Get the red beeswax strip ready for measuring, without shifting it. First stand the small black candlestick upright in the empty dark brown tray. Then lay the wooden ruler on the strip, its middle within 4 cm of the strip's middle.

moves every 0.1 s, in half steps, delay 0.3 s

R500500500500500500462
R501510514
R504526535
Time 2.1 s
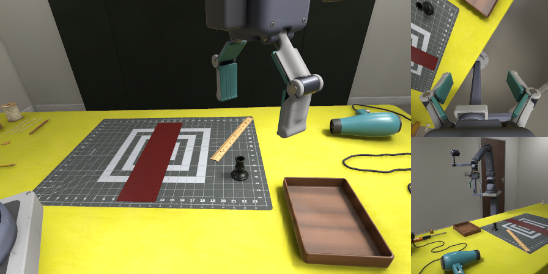C531 R512530308500600500548500412096e450438286

R505542556500498500500
R507552572
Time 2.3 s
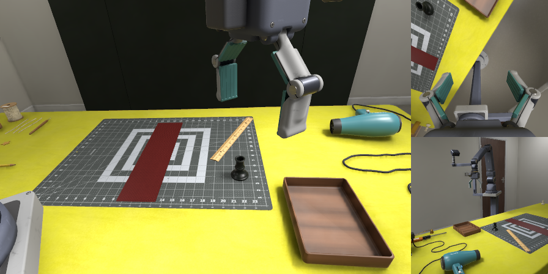C531 R512531309500600500548500412096e450438286

R506556578500498500500
R508558580502496499500
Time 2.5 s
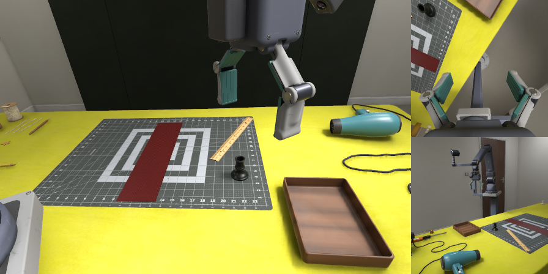C531 R512534314500600500548500412096e453439287

R508558580502496499500
R508558580
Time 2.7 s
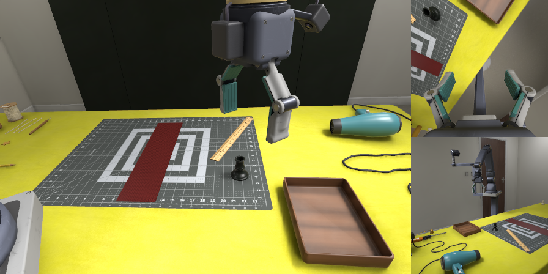C531 R513541322499600499549500413086e458441291

R509558581502496499500
R509560581
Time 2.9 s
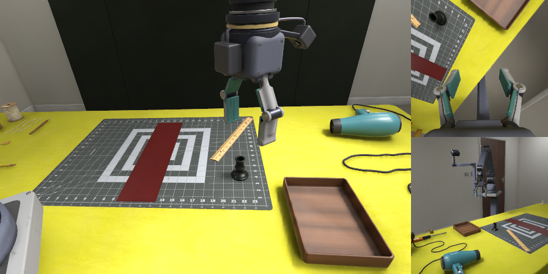C531 R514547331500600499550500414068e464444297

R508560580502496499500
R506562578
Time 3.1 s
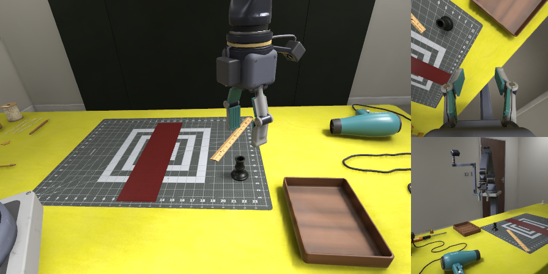C531 R515554340500600499551500414058e469448303

R507564575502498499500
R506566571502496499500
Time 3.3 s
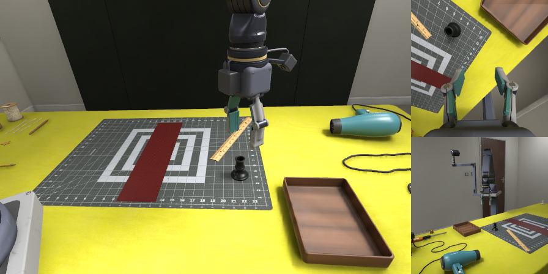C531 R515561349500600499552500415058e473453309

R507564562
R506560551502498499500
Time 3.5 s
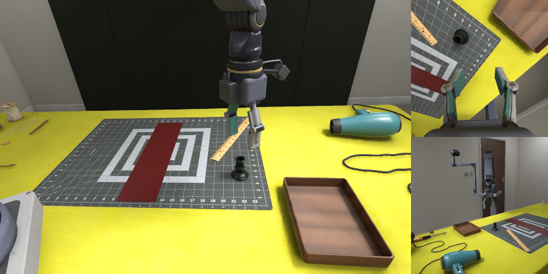C531 R516568358500600499553500415058e477459316

R505556536
R504550522
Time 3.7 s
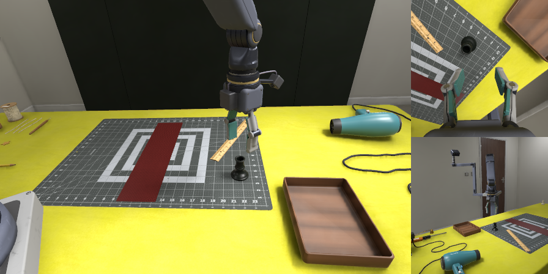C531 R517575365500600499554500416058e480466323

R503534510
hold
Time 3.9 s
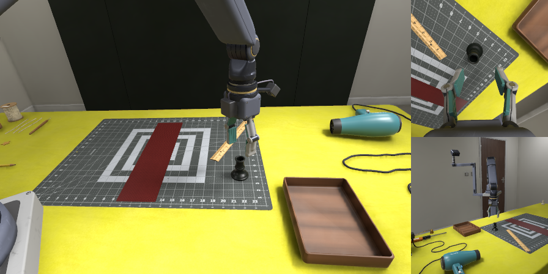C531 R517582371500600500555500416058e482473328

R500502500500498500500
hold
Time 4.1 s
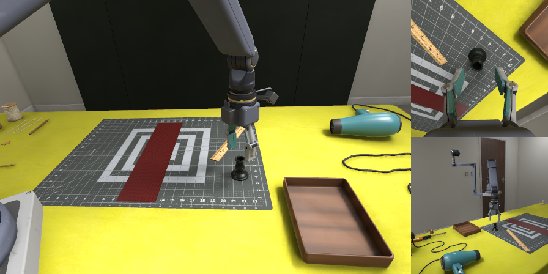C531 R517587373500600500555500416058e483478331

hold
R500510500
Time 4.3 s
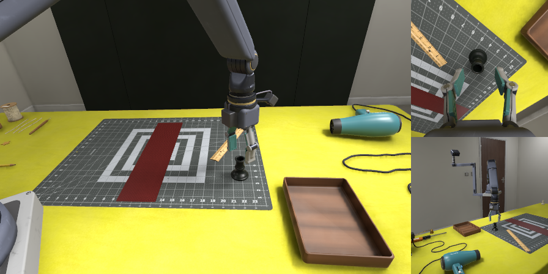C531 R518588373500600500555500417058e483479331

R500530503
R501542504
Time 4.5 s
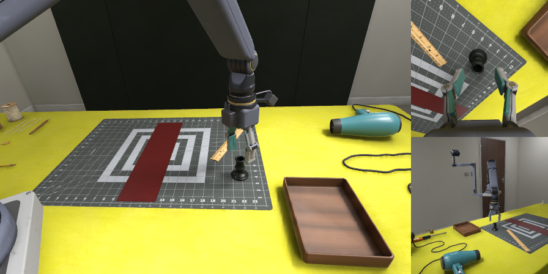C531 R517588373500600500556500417058e483479331

R501542504
R500536503
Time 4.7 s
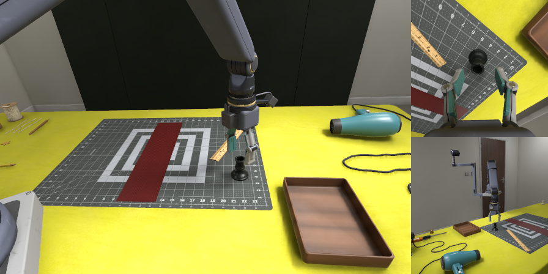C531 R517590373500600500556500417058e484480332

R500528503
R500518500
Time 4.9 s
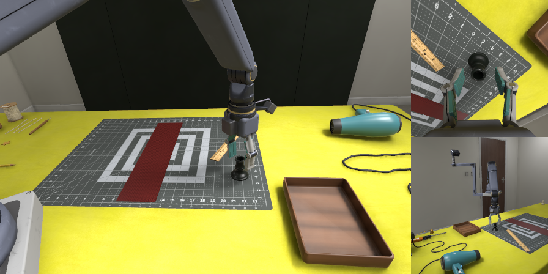C531 R518595373500600500556500417058e485483333

R500508500
hold
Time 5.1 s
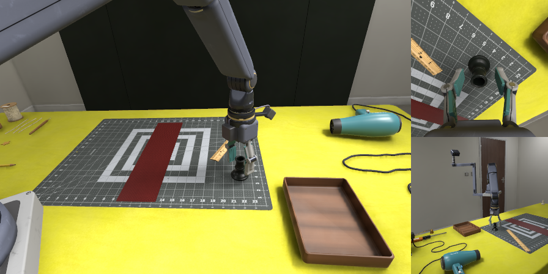C531 R517599374500600500556500417058e485486334

hold
R500498500500500500460
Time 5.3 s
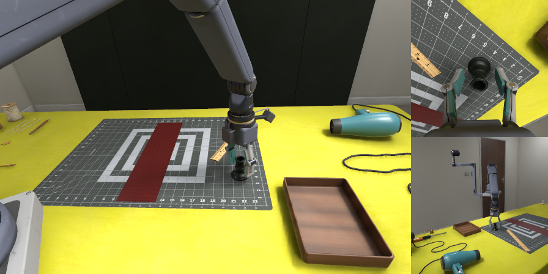C531 R517600374500600500556500417058e486488335

R500498500500500500460
R500500500500500500460
hold
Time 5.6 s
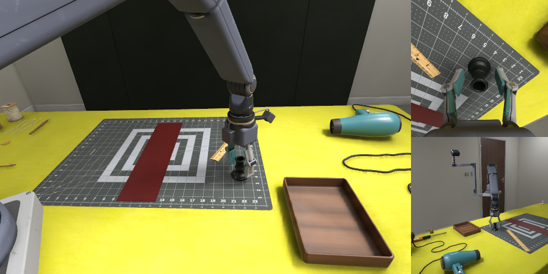C531 R517600374500600500556500417058e486488335

R500500500500500500460
R500500500500500500460
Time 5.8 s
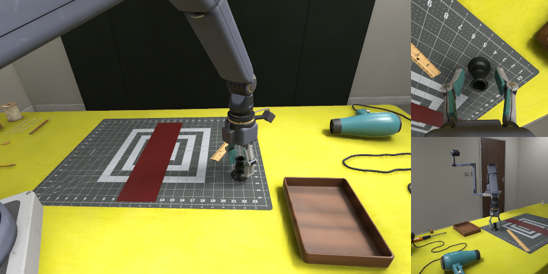C531 R518600374500600500556500417058e486488335

R500500500500500500460
hold
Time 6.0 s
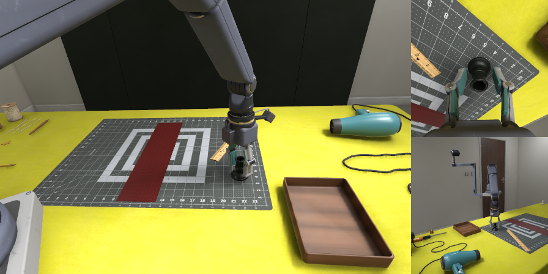C531 R518600374500600500556500417045e486488335

hold
hold
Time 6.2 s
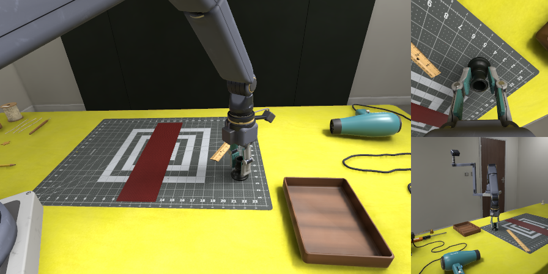C531 R518600374500600500556500417028e486488335

hold
R500488500
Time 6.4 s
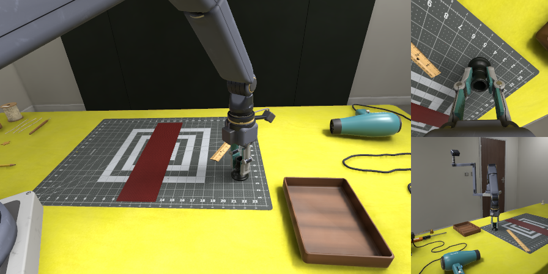C531 R518600374500600500556500417026e486488335

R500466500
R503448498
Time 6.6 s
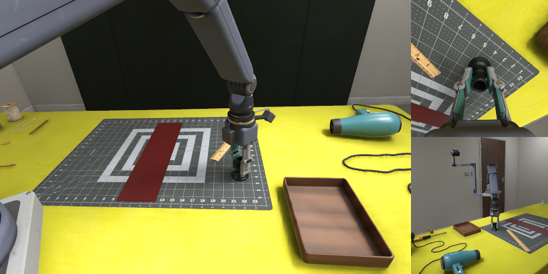C531 R518600374500600500556500417026e486488335

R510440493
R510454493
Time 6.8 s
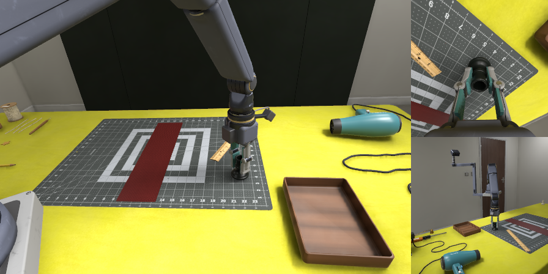C531 R518598374500600500556500417026e485487334

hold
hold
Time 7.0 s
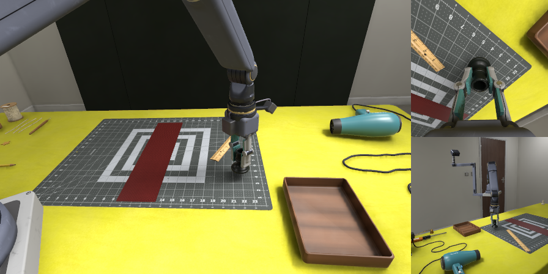C531 R518592373501600500556500417027e484483333

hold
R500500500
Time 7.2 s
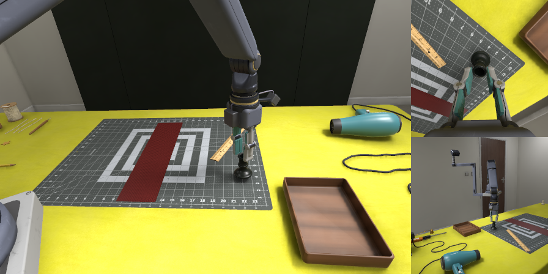C531 R519588373500600500556500417027e484479331

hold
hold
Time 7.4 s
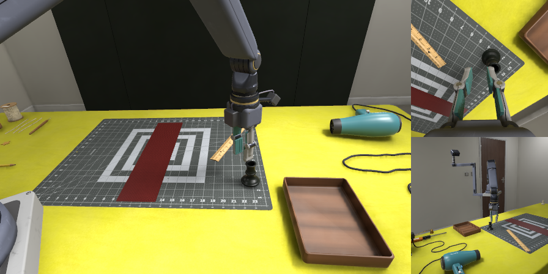C531 R519588373500600500556500417027e484479331

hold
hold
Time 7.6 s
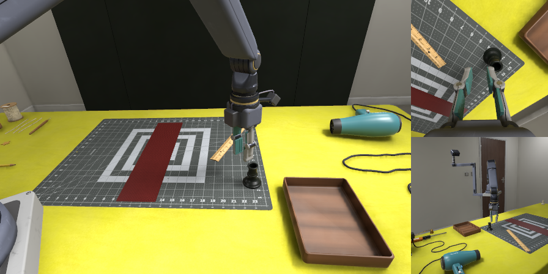C531 R519588373500600500556500417027e484479331

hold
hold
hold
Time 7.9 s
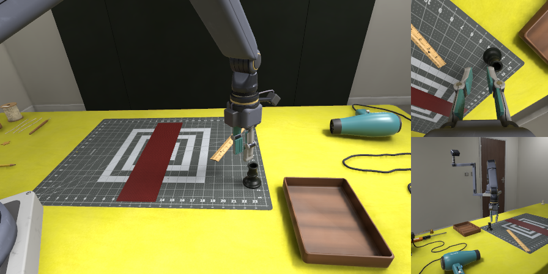C531 R519588373500600500556500417027e484479331

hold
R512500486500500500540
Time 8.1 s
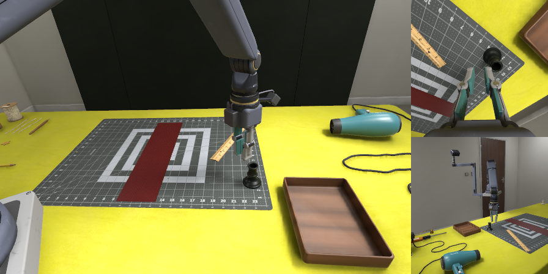C531 R519588373500600500556500417014e484479331

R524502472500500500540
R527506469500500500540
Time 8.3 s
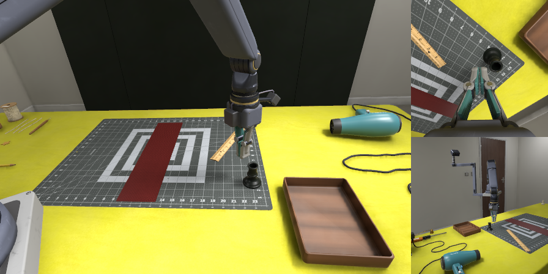C531 R519588373500600500556500417000e484479331

R523508475500500500540
R512506486500500500540
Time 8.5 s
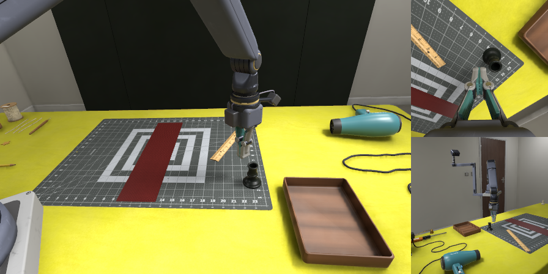C531 R520588371500600500556500417000e485479330

R504502495500500500540
R500500500500500500538
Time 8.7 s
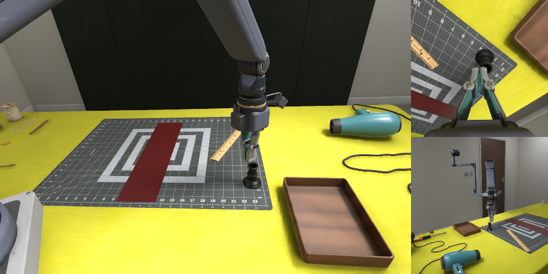C531 R523588368500600500556500417004e486479328

hold
hold
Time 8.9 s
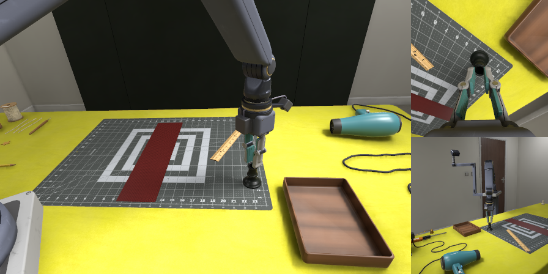C531 R525589366500600500556500417020e488480327

hold
hold
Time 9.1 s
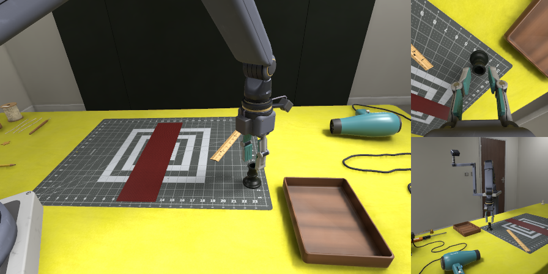C531 R525589366500600500556500417038e488480327

hold
R500526500
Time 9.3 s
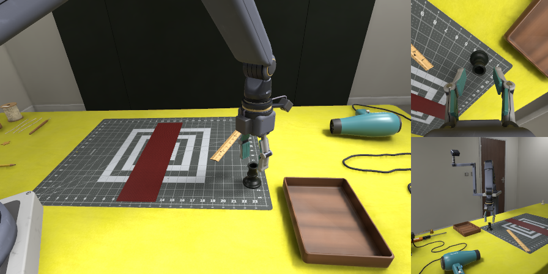C531 R525589366500600500556500417056e488480327

R500550500
R500552500
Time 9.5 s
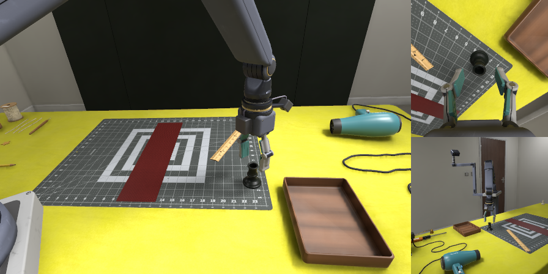C531 R525589366500600500556500417058e488480327

R500540500
R500522500
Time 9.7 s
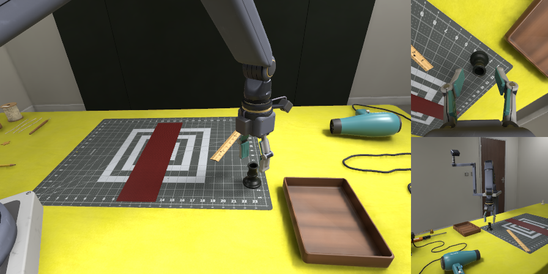C531 R525591366500600500556500417058e488481328

hold
hold
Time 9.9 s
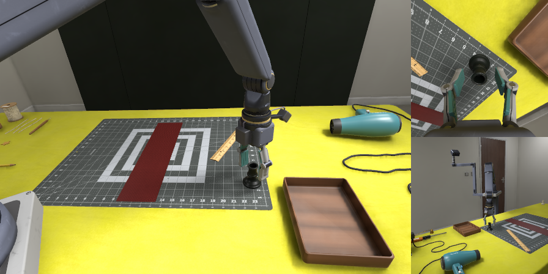C531 R525597366500600500556500417058e490486329

hold
R500500500500500500460
